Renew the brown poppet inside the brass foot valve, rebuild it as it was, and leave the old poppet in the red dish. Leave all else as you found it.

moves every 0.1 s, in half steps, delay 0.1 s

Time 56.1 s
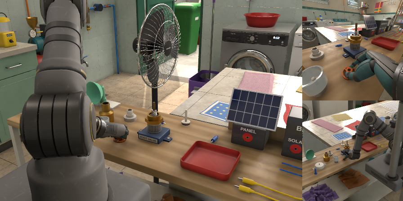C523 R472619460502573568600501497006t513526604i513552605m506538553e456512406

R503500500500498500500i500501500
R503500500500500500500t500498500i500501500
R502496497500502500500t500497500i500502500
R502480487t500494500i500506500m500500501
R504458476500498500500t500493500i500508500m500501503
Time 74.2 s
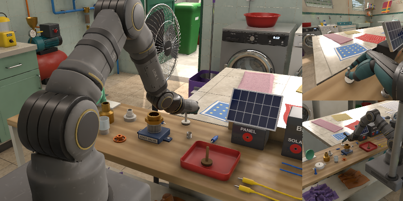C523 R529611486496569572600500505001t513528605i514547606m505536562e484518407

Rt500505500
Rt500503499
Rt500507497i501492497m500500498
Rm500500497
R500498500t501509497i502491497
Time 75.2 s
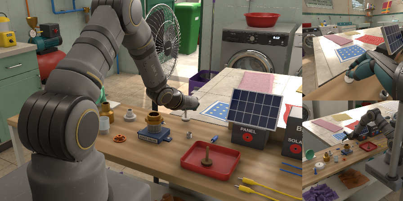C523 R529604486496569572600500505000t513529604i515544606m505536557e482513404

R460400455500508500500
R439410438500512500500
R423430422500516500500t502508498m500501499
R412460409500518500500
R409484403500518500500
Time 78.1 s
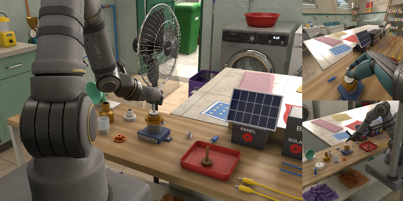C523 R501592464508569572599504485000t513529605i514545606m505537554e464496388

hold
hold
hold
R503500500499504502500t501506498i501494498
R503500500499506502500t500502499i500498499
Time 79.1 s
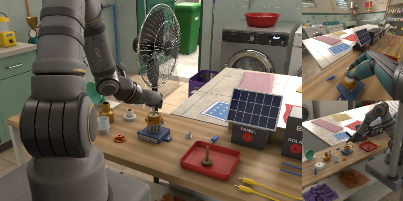C523 R501593464509570571599505483002t513527604i514547606m505537554e464497389

R504470476500498500500t500490500i499513500m500501503
R526456467500494500500t500489500i500514499m500501504
R553454462498494499500t500493500m500499505
R590470465498492496500t500498500
R611500470496492495500m500499503
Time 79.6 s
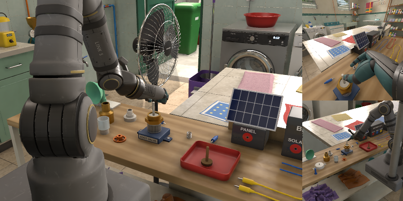C523 R506586458507570571599504486020t513516605i513562605m505537559e466492379

R608546475495492497500m500500502
R590586480495494497500
R562608485497496498500m500500501
R541610490498496499500
R523588494
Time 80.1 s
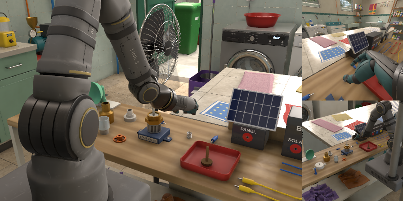C523 R525597454506572569600501491020t513517605i513563605m505537562e474498389

R514562498
R506532499
hold
hold
hold
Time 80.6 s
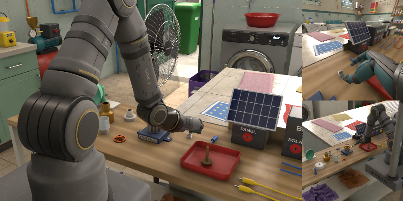C523 R528610453505572569600501492020t513517605i513563605m505537562e481506398

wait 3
R504510512
R506522523501498498500
R508534535
R506536536
R505530531
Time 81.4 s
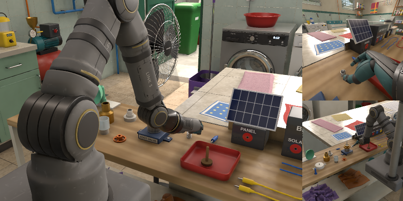C523 R529614457505572570600500493020t513517605i513563605m505537562e482511402

R502522521
R502510511
R501504506
hold
hold
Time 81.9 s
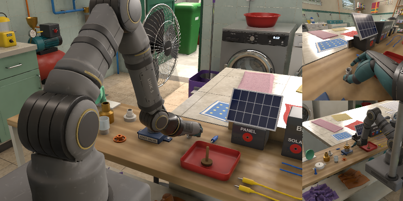C523 R529618461505571570600500493020t513517605i513563605m505537562e482514405

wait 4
Rt500503500i500498500
Rt500505500i500496500
R501498498t500505500
Rt500505500i500497500
Rt499504500i499497500
Rt499504500i499497500
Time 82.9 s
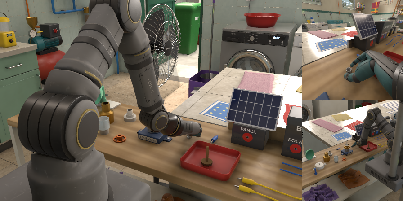C523 R529618461505571570600500493012t513523605i513559605m505537562e482514405

Rt500504500i500496500
Rt500504500i500496500
Rt500504500i500496500
Rt500505500i500496500
Rt500501500i500499500
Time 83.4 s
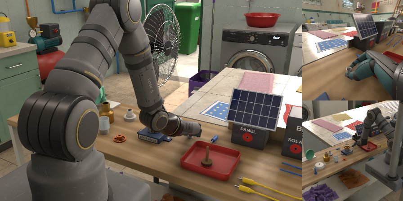C523 R529618461505571570600500493005t513528605i513554605m505537562e482514405

Rt500505498i501496499m500500499
Rt500506497i501494498m500500497
R500490500t500508498i501492498
R498478499t501507498i501493498m500500497
R491456499m500500497
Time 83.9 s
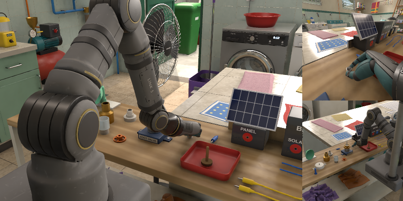C523 R529618461505572570600500493004t512529604i513553605m505537560e482514405

R480436498500502500500
R452420496500504500500
R427410493500506500500m500500497
R406408491500508500500
R400410489500508500500
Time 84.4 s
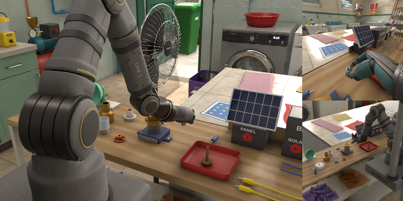C523 R520602460507571570600500490003t513529604i513553605m506537556e471500393

R403418489500508500500
R413428488497506500500
R435446492497506500500
R456462496
R478480500500502500500
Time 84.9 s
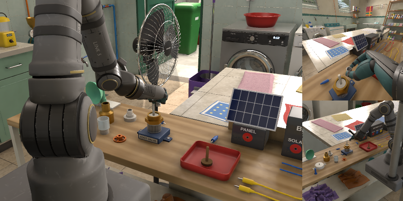C523 R502586457511572569599500485003t513529604i513553605m506537555e464493380

hold
hold
hold
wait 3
R504500512
R503500527
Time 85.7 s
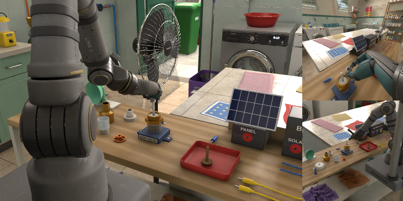C523 R499584457511572569599500484003t513529604i513553605m506537554e463492378

R505502538
R505506538
R504510525
R502516511
R500518503
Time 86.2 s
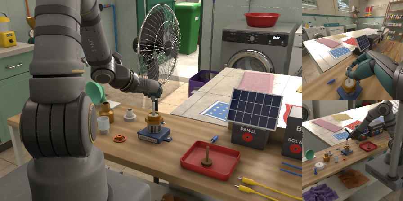C523 R500586464511572569599500484003t513529604i513553605m506537554e463494384

R502520501
R503526500
R501536498
R501546498
R500550500
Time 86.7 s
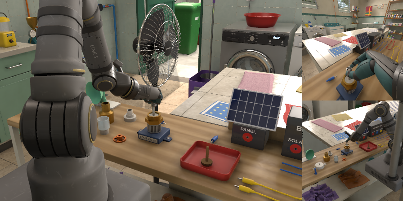C523 R500592464511572569599500484003t513529604i513553605m506537554e463497389

R503542500
R503530500
hold
hold
R501502498
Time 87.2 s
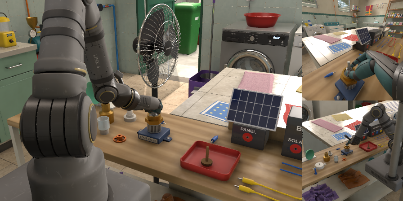C523 R500599464511572569599499484003t513529604i513553605m506537554e463500394

hold
hold
hold
hold
hold
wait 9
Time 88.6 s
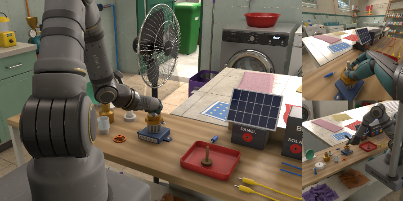C523 R500599464511572569599499484003t513529604i513553605m506537554e463500394

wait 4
R502500501500504500500t500505499i500495499
Rt500502500i500498500
Rt500499500i500501500
R500500500500498500500t500499500i500501500
R500500500500500500500t500498500i500502500
R501498498t500498500i500502500
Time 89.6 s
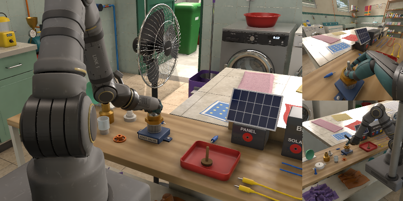C523 R500599464512572569599499483006t513527605i513555605m506537554e462500394

R501484488t500497500i500503500
R494472477500496500500t500496500i500501500m500500502
R469474464499492502500m500500505
R440492461499490502500m500500505
R407514462497486500500m500500504
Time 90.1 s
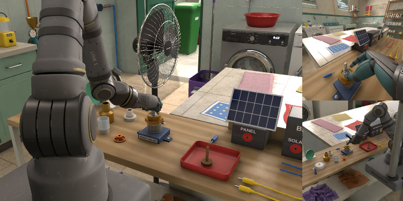C523 R496595460510572569599500486011t513523605i513557605m506537558e461496388

R389532467497484500500t500499500m500499503
R395554473496484502500m500500502
R414570479496488502500m500500502e458534546
R443566487497492500500
R467552492
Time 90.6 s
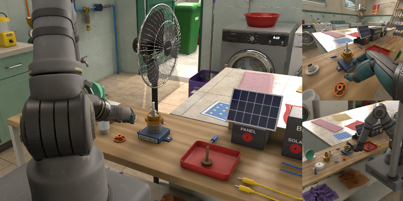C523 R476603453503573568600500495012t513522605i513557605m506536561e456499391

R486528495499498502500
R497512498499498502500
hold
R503500500
hold
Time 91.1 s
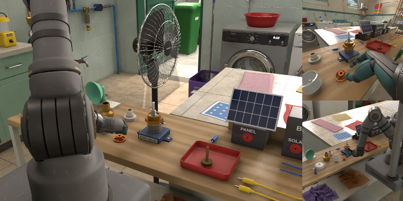C523 R471610452501574567600500498012t513522605i513557605m506536562e452503397

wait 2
R502512511
R501524523
R502536533
R503538534
R504530529
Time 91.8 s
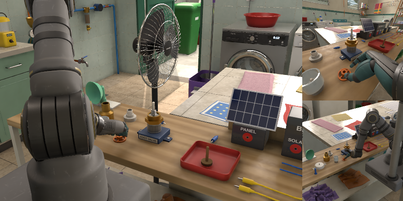C523 R471615456502574567600500498012t513522605i513557605m506536562e451507400

R503522519
R502512511
R502504504
hold
Rt499499500
hold
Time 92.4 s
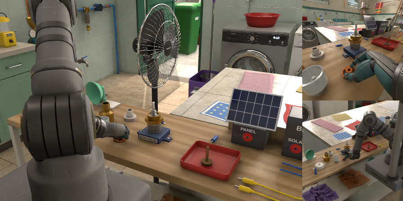C523 R472619460501574567600500498012t513522605i513557605m506536562e451511405

hold
hold
Rt500506500i500495500
hold
Rt500506500i500495500
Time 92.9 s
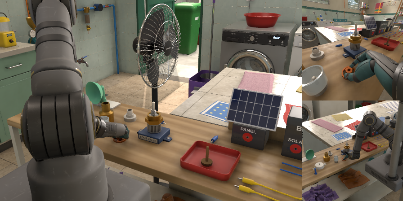C523 R472619460501574567600500498007t513525605i513554606m506536562e451511405

Rt500502500
Rt500505498i501495498
Rt500509497i501491497m500500498
Rt501512496i502489496m500500497
Rt501511497
R501494498m500500497
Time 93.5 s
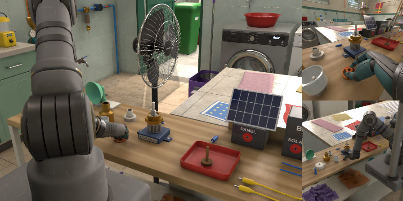C523 R472619460501574567600500498005t513527604i513552605m506536561e451511405

R501486498m500500497
R504466498
R510444500m500500497
R528424495500504500500
R552410492500508500500
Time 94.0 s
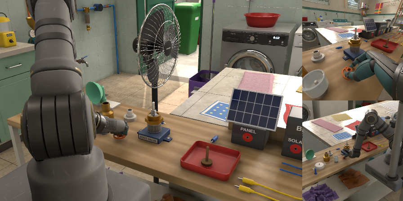C523 R472614460501574567600500498005t513526604i513552605m506536557e452507401

R574406488500512500500m500500498
R589408484501512498500
R595416483501514498500
R589424484500512500500m500501499
R574438488500510500500
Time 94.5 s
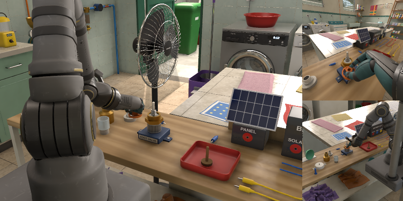C523 R490592457508574567599500489005t513526604i513552605m506537554e461493382

R555454492500508500500
R533472494
R516486499
hold
hold
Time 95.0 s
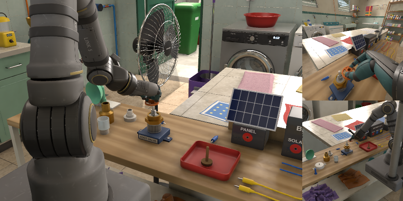C523 R499584455510574567599500485005t513526604i513552605m506537553e463491376

hold
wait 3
R503500517
R506500533500500503500
R508502547
R508506547500500503500
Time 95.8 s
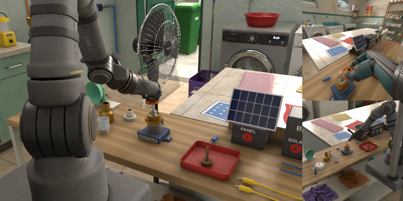C523 R499584459510574567599501485005t513526604i513552605m506537553e463493380

R506510533
R503516517
R502518504
R501520498
R501524498t502511497i501490497
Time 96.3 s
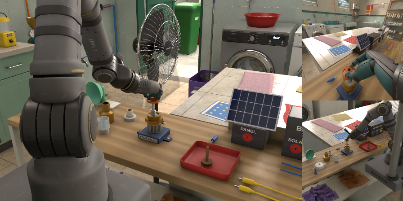C523 R500587464510574567599501485005t513526604i513552605m506537553e463495385

R501530498
R502532501
R502528501
R503518500
R501508498499500502500
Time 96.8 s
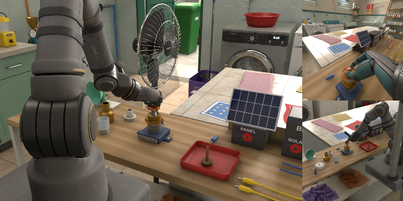C523 R500594464510574567599501485005t514527604i513552605m506537553e463497390

hold
hold
hold
R502500501500504500500t501505499i501495499
R502500501500506500500t500499500i500499500
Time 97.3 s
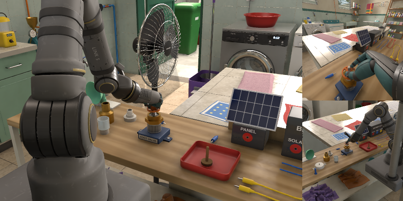C523 R500594464509574567599502484005t514527604i513552605m506537553e463497390

R502500501500502500500i500501500
R501500498500498500500t500499500i500502500
R501500498500498500500t500498500i500502500
R501496498500502500500t500497500i500503500
R501482488500500500500t500492500i500508500m500499503
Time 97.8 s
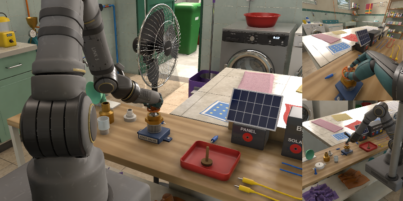C523 R500594464510574566599502483009t514524605i513555606m506537553e463498390

R497466481500494500500t500487500i500513500m500500505
R484454484494474498500t499483500i500516500m500500505
R471452504489454495500t499482500i500517500m499500505
R457460526481432489500t499482500i500518500m499500504
R449470545479418485500t500485499i500514499m500500503
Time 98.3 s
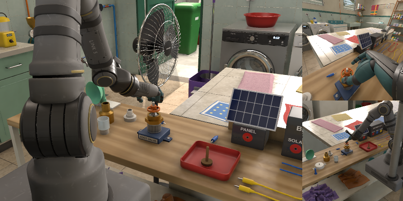C523 R496586463500577564600499501040t513504605i513576606m505537560e463492379

R445478554475410480500m500500502
R444484556474408477500t500496499i500503499
R443488558477408474500
R441492557478408472500
R441494557480408469500
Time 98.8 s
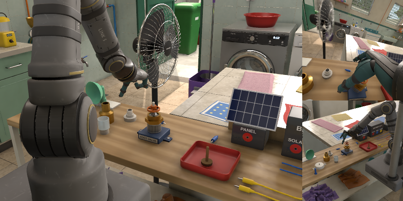C523 R482583474478589540575490565056t513492604i513585605m505537562e465493380

R441498557481406467500
R441500557484406467500
R441502557487406469500
R440510555489406470500
R440518555491408472500
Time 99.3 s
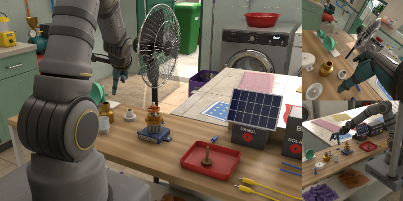C523 R469583485484598511510490599056t513491604i513584605m505537562e476499389

R443530550493412475500
R449536545495422479500
R462534534496440485500
R474524523497460491500
R485514511499478494500
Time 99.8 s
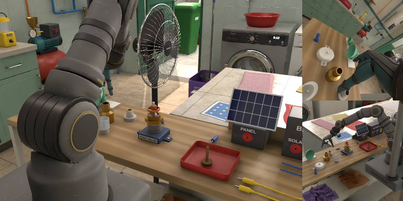C523 R458590494498600501455498589056t513491604i513584605m505537562e482510401

hold
R500500500
hold
hold
hold
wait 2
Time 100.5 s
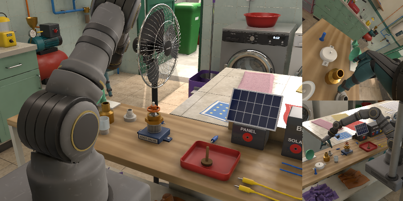C523 R456591495500600500446500584056t513491604i513584605m505537562e483513403

hold
R501498498
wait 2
R501498498m500500501
Rt500499500i502504499m500501510
Ri503504499m499509527
Rt500498500i504504499m498532539
Rm499550531
Rm500538515
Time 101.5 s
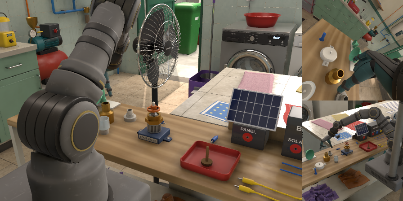C523 R456591495500600500446500584074t512489603i517587605m503565603e483513403

Ri501502499m500522501
Rm500510499
hold
R501508498t500507501i500496500m500494500
R500526497t500509501i500497500m500494500
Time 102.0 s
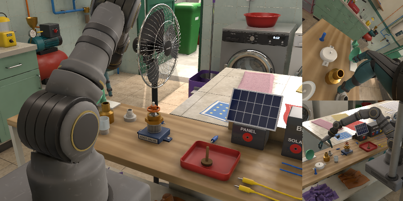C523 R456592495500600500446500584081t513491603i517584606m504587605e483513403

R500552497m500495500
R500574497499498502500m500497500
R500584497i501503498m500497500
R501584498i501504498
R501570498t500505501
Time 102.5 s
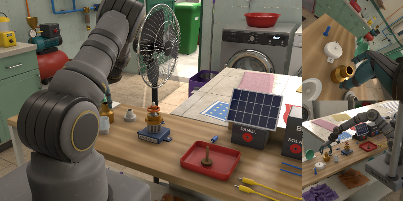C523 R456607495499600500446500584068t513499604i518579607m504580605e485520408

R501550498t500500501i500506498
R501530498t500499500i500503498
Ri500503498
hold
Ri500503498
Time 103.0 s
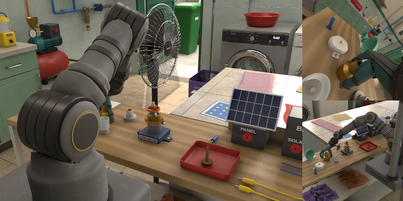C523 R456614495500600500446500584068t513499604i517579607m504580605e486524410

Ri500503498
Rt500503500i500506498m500499500
Rt500511501i500501500m500496500
Rt501518500i500495501m500494500
Rt500497500i500501499m500501500
Rt500490499i500501498
Rt500488499
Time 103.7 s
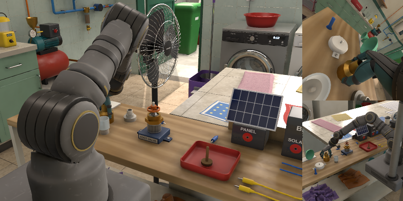C523 R456614495500600500446500584059t513506605i517578607m504577605e486524410

Rt500502499m500495500
Rt500505500i500496500m500495500
Rt500506500i500495500m500495500
Rt500506500i500495500m500495500
Rt500505500i500496500m500495500
